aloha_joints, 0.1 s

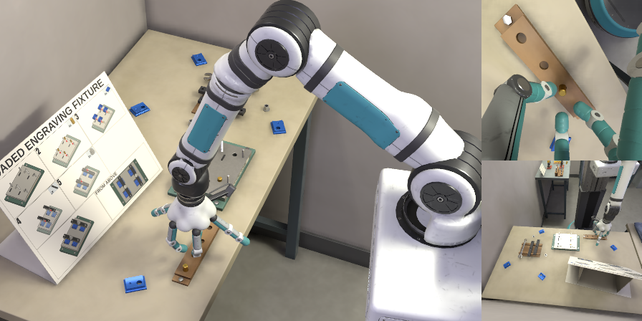R joints 14 53 105 0 22 -93, 544 -117 58, 1 0 -100, 19 98 0, 31, tips 0 -24 146, 113 -36 129, 14 19 146, -14 19 146, -113 -37 129. Torso joints 874. Base. Camera 247 917 1364, 13 -70 -70, -98 -19 1
[0.240, 0.931, 1.826, 0.008, 0.377, -1.629, 0.20, 0.000, -0.024, 0.146, 0.113, -0.036, 0.129, 0.014, 0.019, 0.146, -0.014, 0.019, 0.146, -0.113, -0.037, 0.129, 0.874, 0.000, 0.000, 0.000]

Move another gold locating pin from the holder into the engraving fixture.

[0.237, 0.964, 1.806, -0.003, 0.373, -1.615, 0.10, 0.000, -0.015, 0.146, 0.112, -0.036, 0.129, 0.009, 0.011, 0.146, -0.008, 0.011, 0.146, -0.112, -0.037, 0.130, 0.874, 0.000, 0.000, 0.000]
